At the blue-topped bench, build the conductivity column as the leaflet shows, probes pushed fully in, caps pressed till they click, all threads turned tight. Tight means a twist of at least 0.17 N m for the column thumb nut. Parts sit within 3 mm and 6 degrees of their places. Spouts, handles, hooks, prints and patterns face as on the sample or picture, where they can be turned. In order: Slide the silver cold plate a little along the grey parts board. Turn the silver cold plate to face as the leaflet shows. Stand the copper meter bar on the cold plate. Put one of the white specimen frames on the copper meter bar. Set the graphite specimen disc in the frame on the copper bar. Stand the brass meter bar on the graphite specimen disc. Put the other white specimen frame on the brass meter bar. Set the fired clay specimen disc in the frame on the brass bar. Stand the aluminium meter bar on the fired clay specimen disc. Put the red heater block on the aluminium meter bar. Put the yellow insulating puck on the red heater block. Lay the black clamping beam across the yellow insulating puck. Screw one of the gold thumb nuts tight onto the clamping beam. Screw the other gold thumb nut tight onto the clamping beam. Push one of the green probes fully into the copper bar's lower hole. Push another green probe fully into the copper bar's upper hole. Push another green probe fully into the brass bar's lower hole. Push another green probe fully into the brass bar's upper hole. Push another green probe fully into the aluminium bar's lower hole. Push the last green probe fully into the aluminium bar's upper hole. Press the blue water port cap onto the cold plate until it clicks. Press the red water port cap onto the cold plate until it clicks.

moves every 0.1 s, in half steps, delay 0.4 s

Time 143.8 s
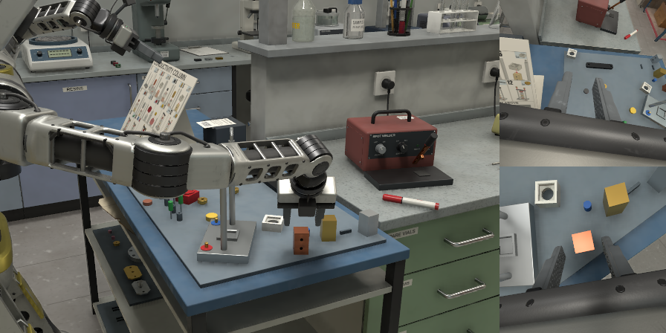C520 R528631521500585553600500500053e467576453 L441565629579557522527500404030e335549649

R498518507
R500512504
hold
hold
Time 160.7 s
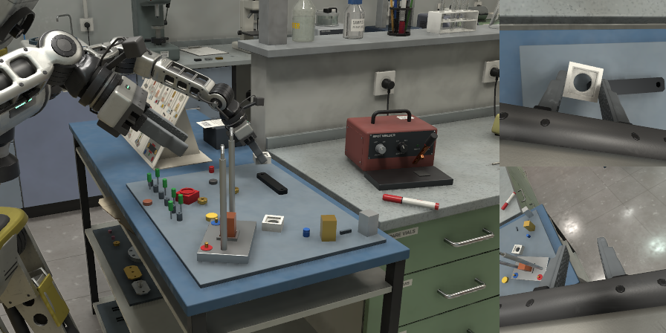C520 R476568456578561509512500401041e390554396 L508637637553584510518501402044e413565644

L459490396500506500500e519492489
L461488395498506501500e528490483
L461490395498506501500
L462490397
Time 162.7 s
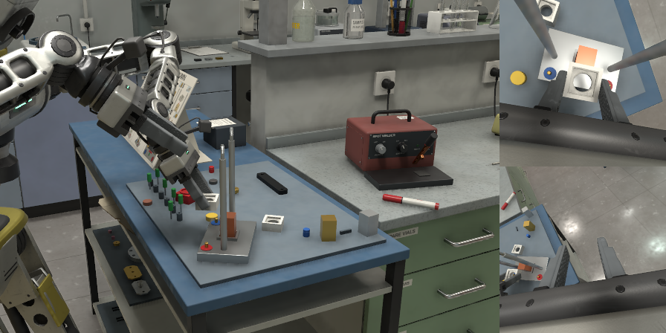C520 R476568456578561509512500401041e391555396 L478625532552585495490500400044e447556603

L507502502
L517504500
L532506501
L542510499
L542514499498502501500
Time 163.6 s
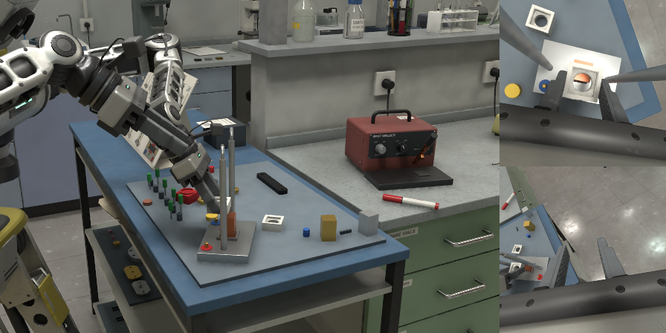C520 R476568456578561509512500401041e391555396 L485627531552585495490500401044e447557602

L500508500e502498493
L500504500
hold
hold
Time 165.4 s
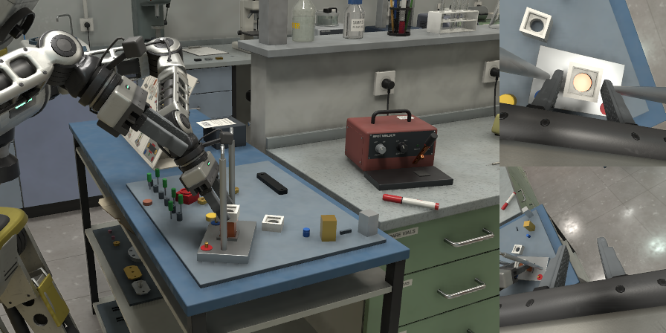C520 R476568456578561509512500401041e390555396 L489631531552585494489500401054e448560601

L456458519500502496500
L466442534499502492500
L477430547498504490500e463458556
L489422557500506487500
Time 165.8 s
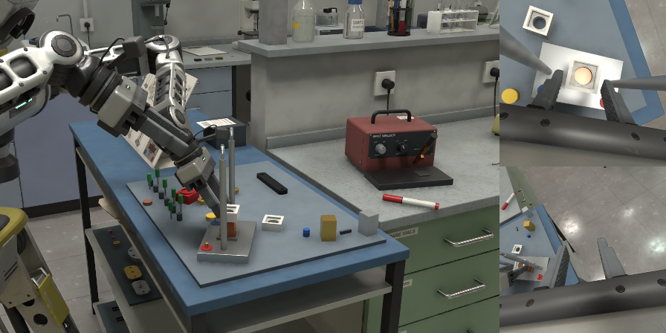C520 R476568456578561509512500401041e391555396 L486628532552585494489500401054e448558602

L500418564500506487500
L507416566497506486500
L512416566497506486500
L512416566499506485500
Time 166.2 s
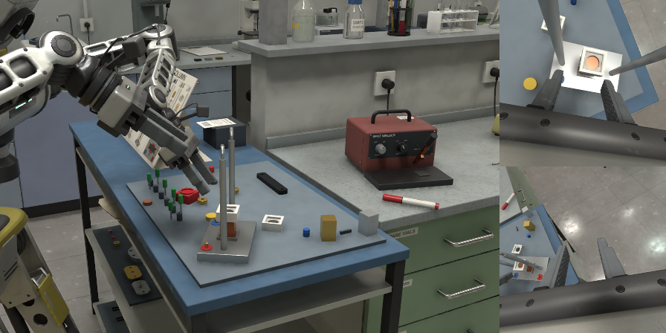C520 R476568456578561509512500401041e390555396 L478616538557582493487500401054e442551611

L512416566499506485500e425496562
L511416569497506486500
L511418570497504486500
L511424564497502486500
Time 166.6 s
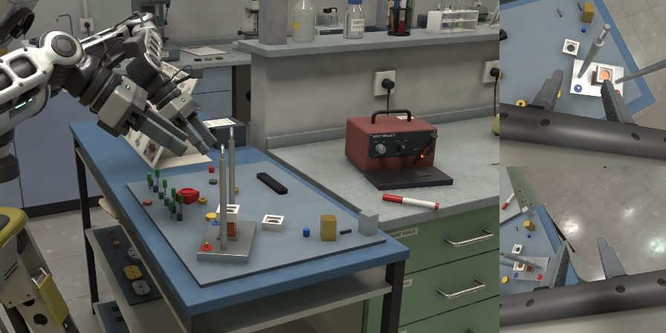C520 R476568456578561509512500401041e390555396 L479598552565575488482500402054e428547628

L510434554497502486500
L506450540498502490500
L503468526500500494500
L502484512
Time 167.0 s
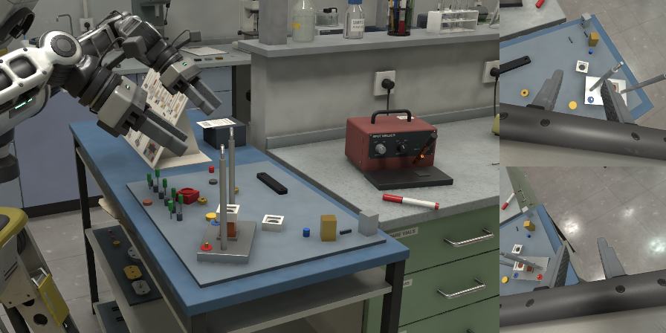C520 R476568456578561509512500401041e390555396 L481580567572568484478500402054e412548641

L501496504
hold
hold
B500500502
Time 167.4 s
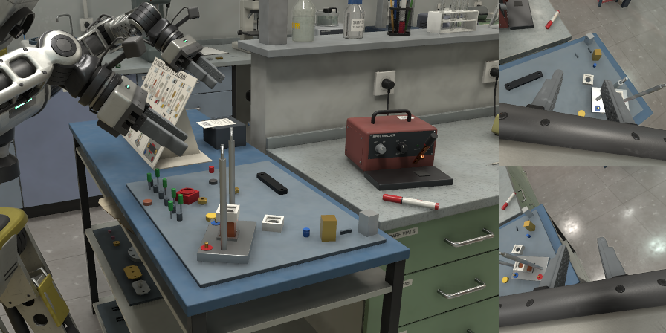C520 R476568456578561509512500401041e390555396 L482569576576562482477500403054e404552646

B500500509
B500500519
R501500502 B500500531
L499500503 B500500543
R501500502 B500500553
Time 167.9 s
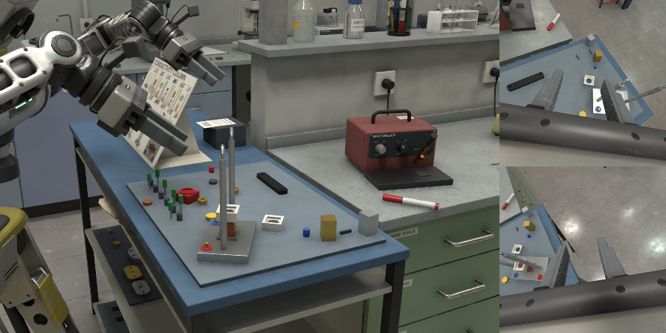C520 R476568456578561509512500401041e391555396 L482568577577562482477500403054e404552646

R501500502 B500500561
R501500502 B500500567
B500500573
L499500503 B500500577
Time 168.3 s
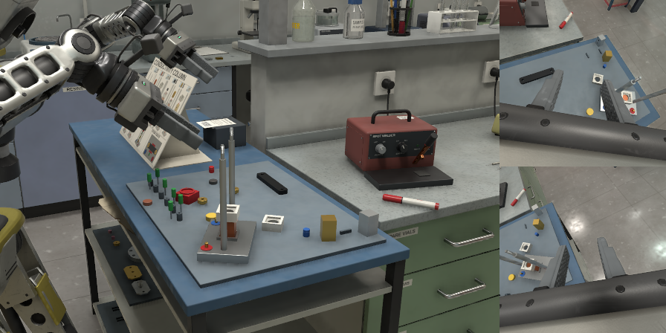C520 R481568467577561516520500402041e402554399 L477569587578562489486500401054e393552649

B500500579
B500500578
B500500576
B500500572
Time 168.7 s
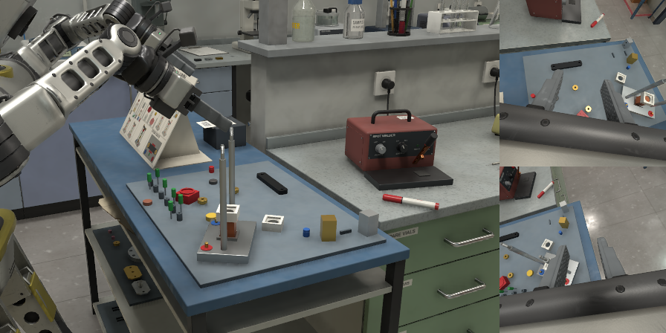C520 R490568491572562531539500408041e426554410 L462568608578562505506500400054e367552653

B500500567
B500500560
L501500497 B500500552
B500500542
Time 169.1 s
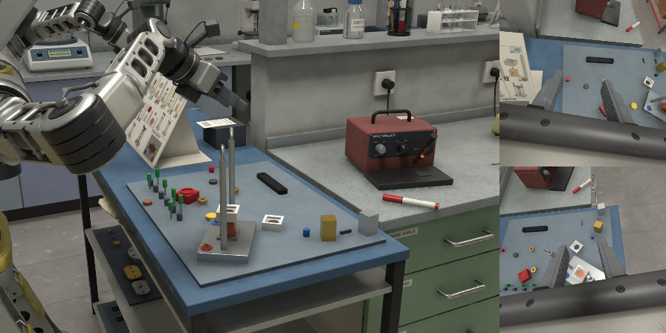C520 R494568522563562547560500420041e450554428 L439568630575562523529500404054e337552650

L502500499 B500500531
R501500497 B500500519
L502500499
R501500497 L504500499
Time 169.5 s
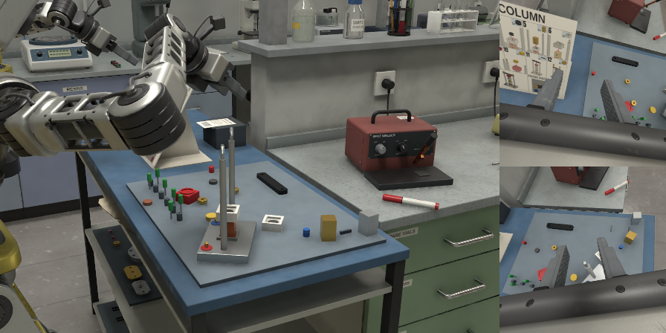C520 R492568546554562558573500432041e466554445 L418568642570562536546500411054e314552643

hold
hold
hold
R498508507
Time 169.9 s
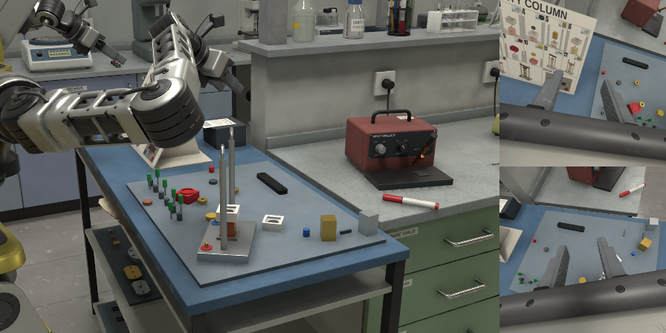C520 R490568555550561561578500437041e471554452 L411568645567562541552500414054e306552640

R496520518498502501500
R490538536495502504500
R485552552494504507500
R484566566492504507500
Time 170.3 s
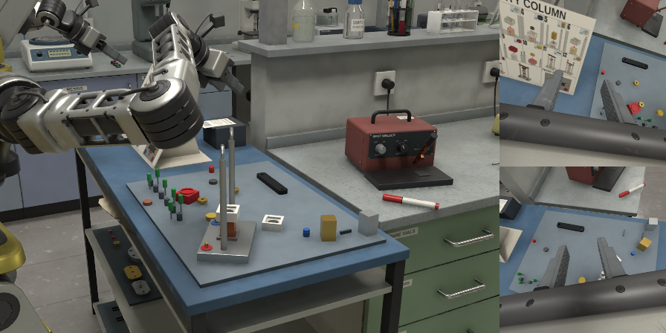C520 R490568554550561561577500437041e471555452 L411569645567562541551500414054e307552640

R482576573492506507500
R479580576492506507500e526492597
R479578576492506507500
R479576576490504508500
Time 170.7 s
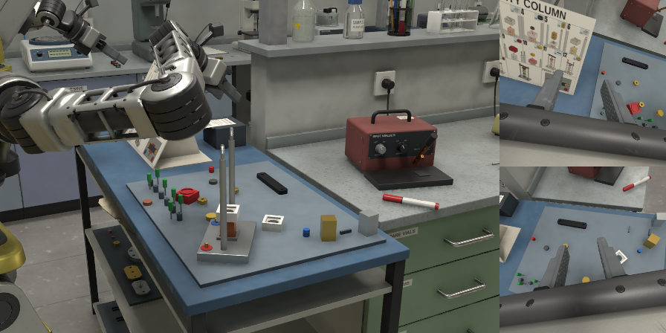C520 R488576561549564559576500435041e474553459 L411568645567562541551500414054e307552640

R479578574490504508500
R479578574492506507500
R479578576492506507500
R479578576492504507500e487530597
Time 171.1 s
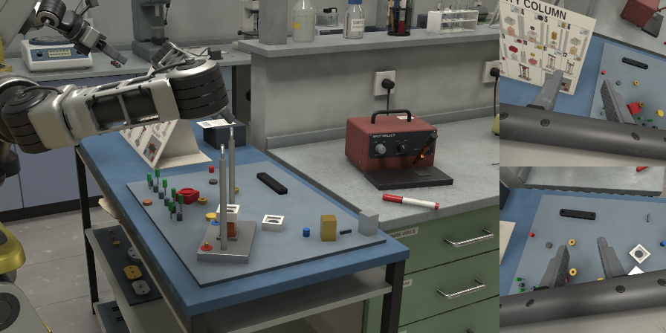C520 R484592577548571552573500432041e480552480 L411568645567562541551500414054e307552640

R479578576493504509500e479530593
R481576575495506508500
R480574573495506508500
R480568567494504507500
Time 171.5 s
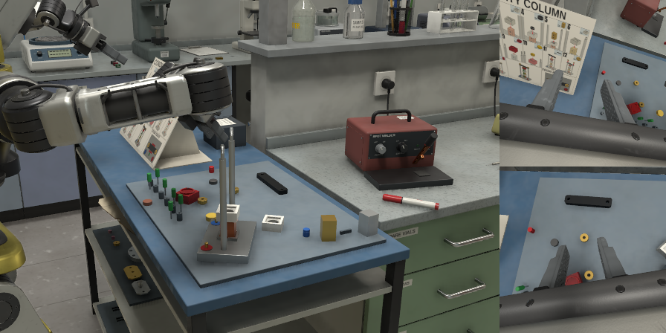C520 R480609594546577545570500429041e480557503 L411568645567562541551500414054e307552640

R483560558494504507500
R490542542496502506500
R495524526
hold
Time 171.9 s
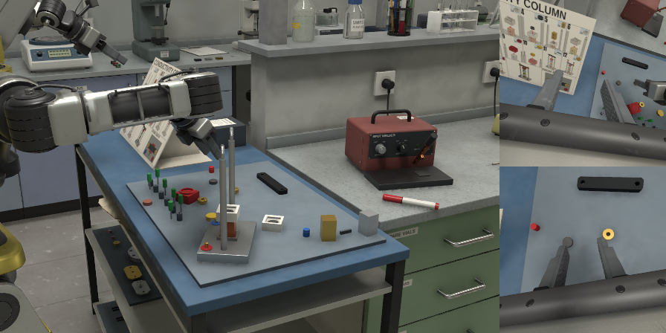C520 R475626610542582539567500426041e475565522 L411568645567562541551500414054e307552640

R499502503500500500500
hold
hold
hold
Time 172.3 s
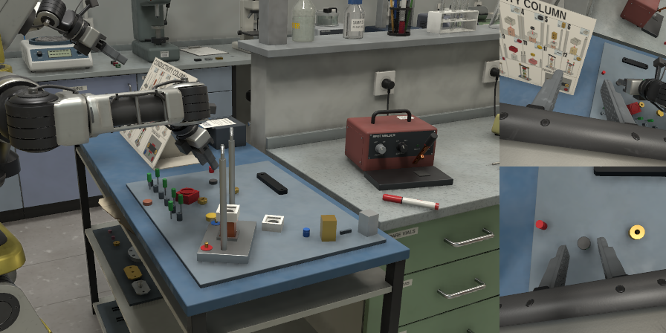C520 R473636620540585535566500425041e468571533 L411568645567562541551500414054e307552640

hold
R502500499
R502498499
R502498499
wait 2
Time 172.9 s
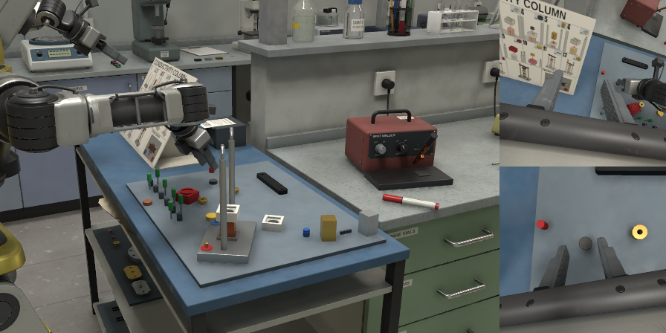C520 R473636620540585535566500425041e468572533 L411568645567562541551500414054e307552640

R503508501
R506518504
R507532508
R510540509
R512540508
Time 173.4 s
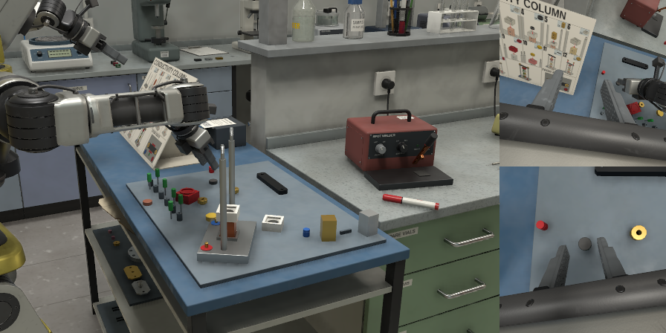C520 R473636620540585535566500425041e468572533 L411568645567562541551500414054e307552640

R509530507
R504520505
R503512503
hold
